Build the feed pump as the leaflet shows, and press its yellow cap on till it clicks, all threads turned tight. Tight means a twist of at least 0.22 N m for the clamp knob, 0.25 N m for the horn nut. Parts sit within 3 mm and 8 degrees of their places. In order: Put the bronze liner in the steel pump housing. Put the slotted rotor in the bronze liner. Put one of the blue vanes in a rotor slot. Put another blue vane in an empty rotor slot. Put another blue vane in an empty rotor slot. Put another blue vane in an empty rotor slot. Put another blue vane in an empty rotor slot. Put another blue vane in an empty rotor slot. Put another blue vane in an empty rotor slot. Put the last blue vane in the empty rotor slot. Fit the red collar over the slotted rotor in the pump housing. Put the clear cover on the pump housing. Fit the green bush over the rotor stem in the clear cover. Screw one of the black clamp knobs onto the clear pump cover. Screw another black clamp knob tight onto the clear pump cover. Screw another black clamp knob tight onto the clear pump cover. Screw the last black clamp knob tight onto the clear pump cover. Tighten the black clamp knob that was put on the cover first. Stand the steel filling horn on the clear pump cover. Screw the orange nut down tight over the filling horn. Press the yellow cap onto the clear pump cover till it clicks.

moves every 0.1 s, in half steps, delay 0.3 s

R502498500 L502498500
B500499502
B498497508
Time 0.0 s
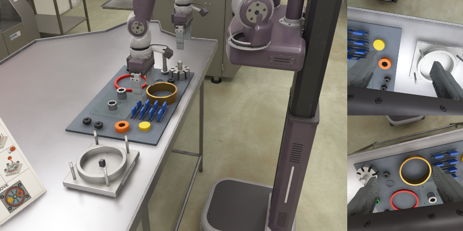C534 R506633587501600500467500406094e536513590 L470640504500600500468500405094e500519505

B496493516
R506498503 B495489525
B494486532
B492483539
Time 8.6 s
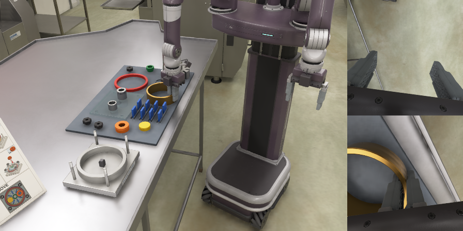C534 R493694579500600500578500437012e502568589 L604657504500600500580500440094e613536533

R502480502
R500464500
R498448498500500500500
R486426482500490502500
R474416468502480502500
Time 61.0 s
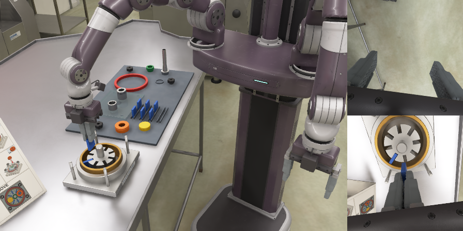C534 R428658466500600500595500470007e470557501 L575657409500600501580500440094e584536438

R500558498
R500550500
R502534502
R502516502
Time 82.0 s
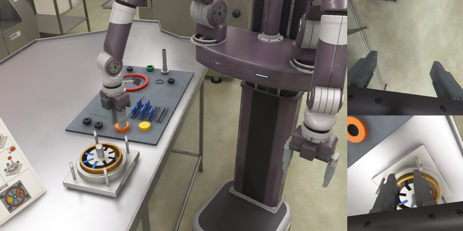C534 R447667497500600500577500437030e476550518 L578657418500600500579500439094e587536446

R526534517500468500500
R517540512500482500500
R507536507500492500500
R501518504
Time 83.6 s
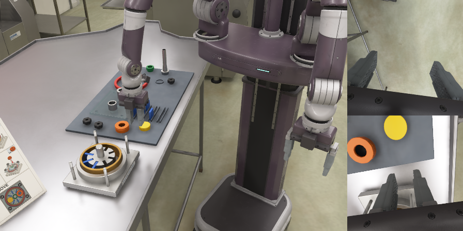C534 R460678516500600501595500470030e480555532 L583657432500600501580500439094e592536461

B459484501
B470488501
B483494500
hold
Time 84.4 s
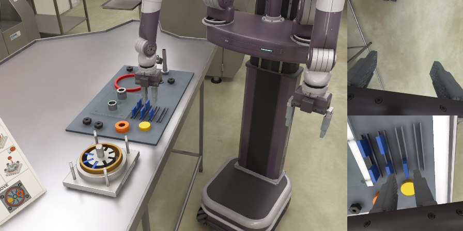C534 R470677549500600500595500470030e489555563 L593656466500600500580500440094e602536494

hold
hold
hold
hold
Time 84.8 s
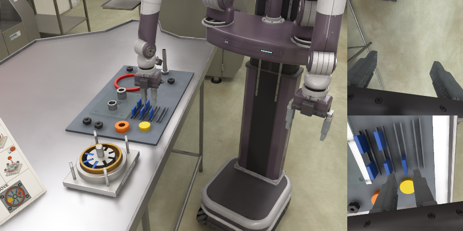C534 R469678548500600500595500470030e489555563 L593657465500600501580500440094e602536493

hold
R502510502500500500497
R501524504
R502536502500500500497
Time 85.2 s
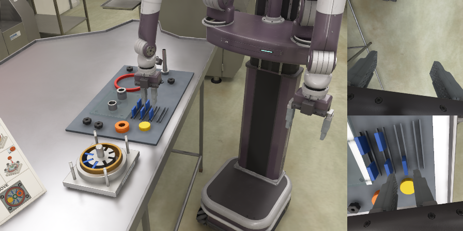C534 R469678548500600500595500470030e489555563 L593657465500600501580500440094e602536493

R502542502
R502536502
R502526502
R502512502
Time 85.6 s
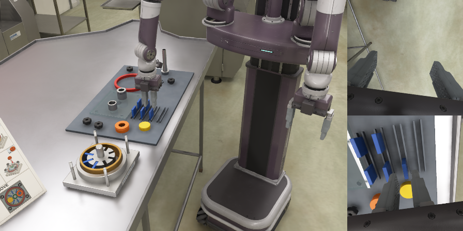C534 R470683548501600501595500470025e488559562 L593657465500600500580500440094e602536493

R502502502
hold
R500498500500500500475
hold
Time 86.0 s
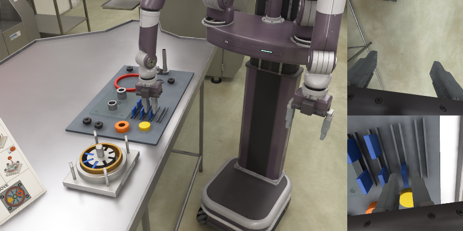C534 R470689548501600501595500470025e486565561 L593657465500600500580500440094e602536493

hold
hold
hold
hold
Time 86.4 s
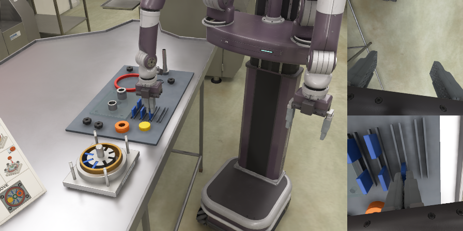C534 R470689548501600501595500470007e486565561 L593657465500600500580500440094e602536493

R502482502
R500466498500498500500
R492454485500488500500
R484450470500478500500
R479454457500472500500
R474460450500468500500
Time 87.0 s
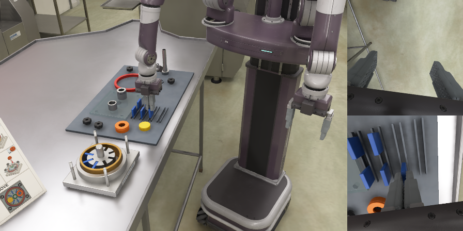C534 R469684547500600501596500472007e487562561 L593657465500600500580500440094e602536493

R472462448500466500500
R474462448498466500500
R474464448498466500500
R472462448498466500500
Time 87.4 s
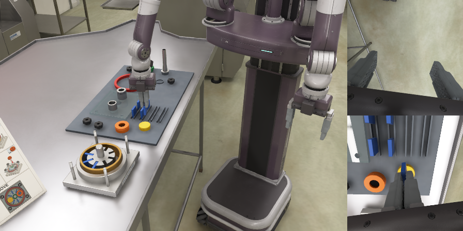C534 R464675538500600501600500494007e490557560 L593657465500600500580500440094e602536493

R473462446500466500500
R473462446500466500500
R472462448500468502500
R476464453498472502500
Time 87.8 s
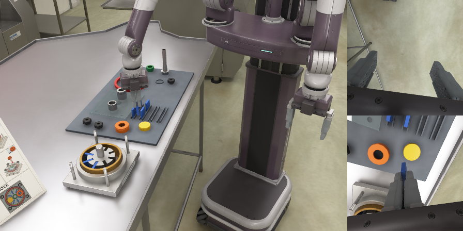C534 R458667526501600500598499520007e491556557 L593657465500600500580500440094e602536493

R483472463498478500500
R487480474500484500500
R494490487500492500500
R498496498
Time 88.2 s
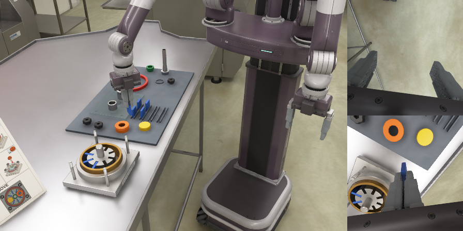C534 R452659515500600500591500542007e491558553 L593657465500600500580500440094e602536493

hold
hold
hold
hold
hold
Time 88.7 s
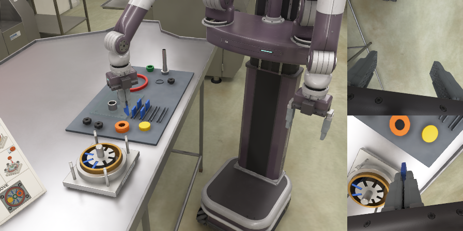C534 R451657512501600500589499546007e490559552 L593657465500600500580500440094e602536493

R501500504
hold
R502498502
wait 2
B503501500
B512504500
B524509500
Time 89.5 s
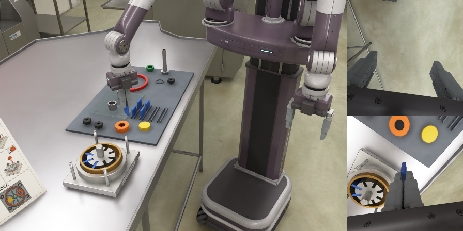C534 R451658512501600501589499546007e490559552 L593657465500600500580500440094e602536493

B535514499
B544517499
B551519500
B554520500
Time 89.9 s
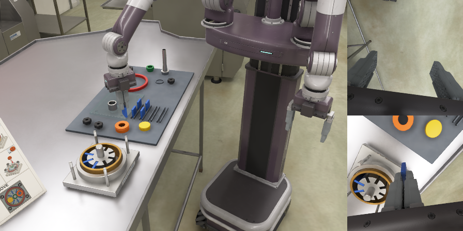C534 R449657506501600500589500546007e489559546 L591656459500600500580500440094e600536488

B553520499
B548518499
B541515500
B532512500
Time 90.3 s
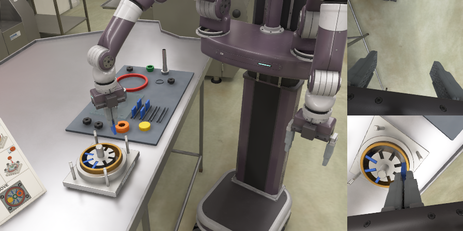C534 R442658482501600501589499546007e482559525 L584657434500600501580500440094e594536466

B521508500
hold
hold
hold
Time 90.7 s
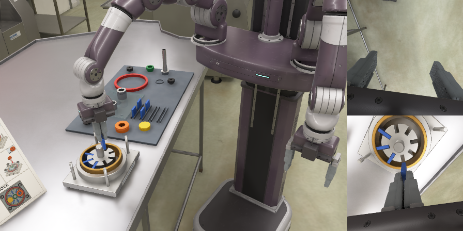C534 R437658465501600501589499546007e477559506 L579657417500600501580500440094e588536448

hold
hold
hold
hold
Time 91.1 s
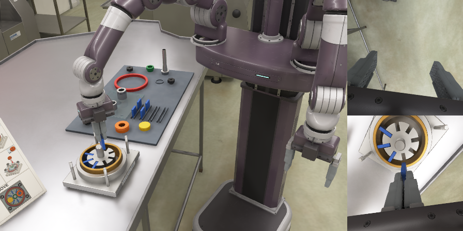C534 R437657466500600500589500546007e476558504 L579656418500600500580500440094e588536446

hold
hold
R501512504
R499532504
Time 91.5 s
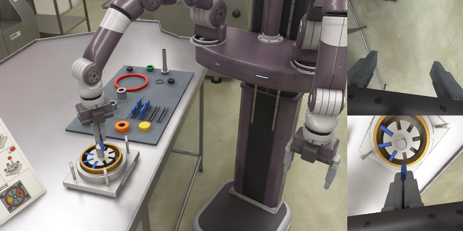C534 R436658464501600501589499546007e476559504 L578657417500600501580500440094e587536445

R498550504
R498556504
R501550504
R501534504
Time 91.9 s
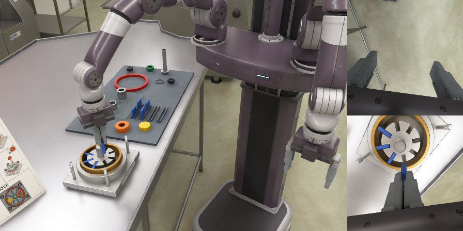C534 R436662465501600501589499546007e475561503 L578657417500600500580500440094e587536445

R501516504
R502502502
hold
hold
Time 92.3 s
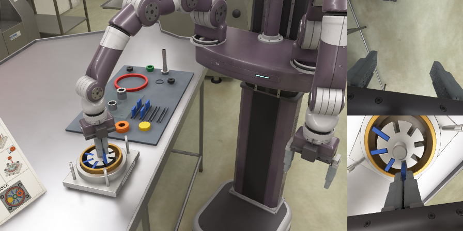C534 R436672465501600501589499546007e474569502 L578657417500600500580500440094e587536445

hold
R502500500
R502502500498500502500
R502506500
R502508502
R502510502
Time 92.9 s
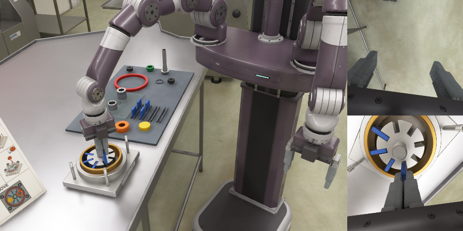C534 R436673465501600500589499546007e474569502 L578657417500600500580500440094e587536445

R502510502
R502508502
R502508502
R502510502
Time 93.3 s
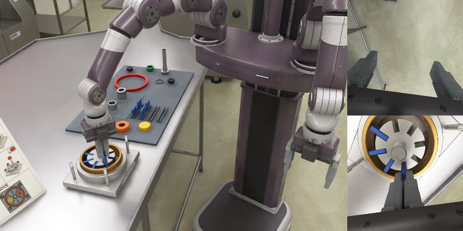C534 R437675465500600500589500546007e473571502 L578657417500600500580500440094e587536445

R502510502
R502510502
R502510502
R502510502
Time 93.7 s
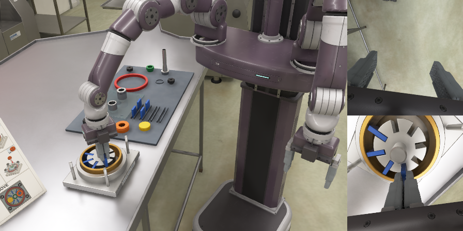C534 R437677465500600500589501546007e473572501 L578657417500600500580500440094e587536445

R502508502
R502508502
R502510502
R502510502
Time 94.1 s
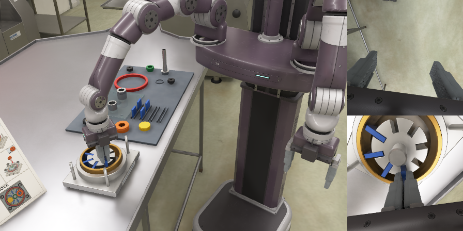C534 R437680465500600500589500546007e473574501 L578657417500600500580500440094e587536445

R502508502
R502506502
R502504502
hold
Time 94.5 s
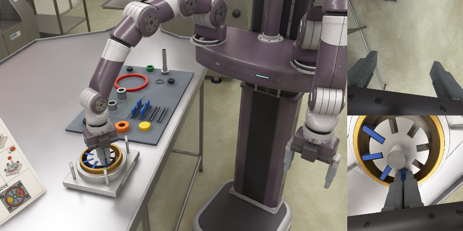C534 R437682465500600500589500546007e473576501 L578657417500600500580500440094e587536445

hold
R502498502500500500510
R502498502500500500507
hold
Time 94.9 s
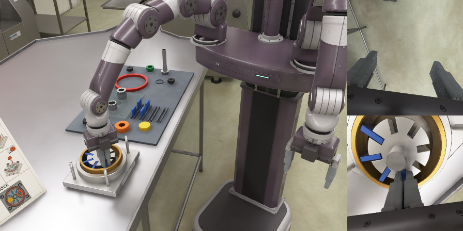C534 R437683465500600500589500546007e472578501 L578657417500600500580500440094e587536445

R500498500
R500494500
R502478502
R503456506500502500500
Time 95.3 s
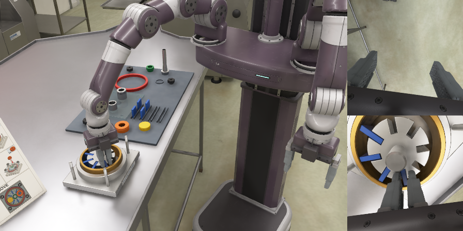C534 R437683465500600500589500546014e473577501 L578657417500600500580500440094e587536445

R507434523500508500500
R510428544500516500516
R516450565500528498500
R522478579500534498500
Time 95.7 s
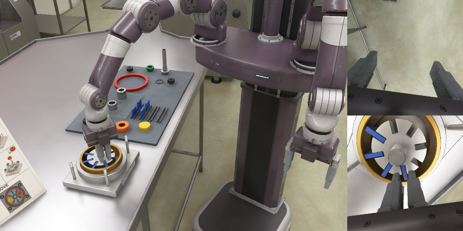C534 R437677466500600500589500545014e473573501 L578657417500600501580500440094e587536445

R521498583502538498500
R522506581502538498500
R522510581502538500500
R522510579500536500500
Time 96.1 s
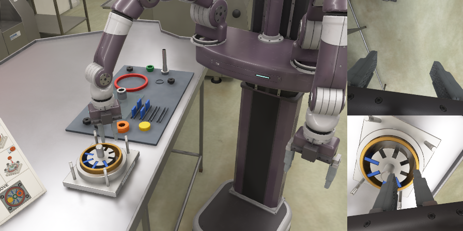C534 R441668480500600499597500525030e475558509 L578657417500600501580500440094e587536445

R522508577500536498500
R521508575502536498500
R517512571502536500500
R516518561500532500500
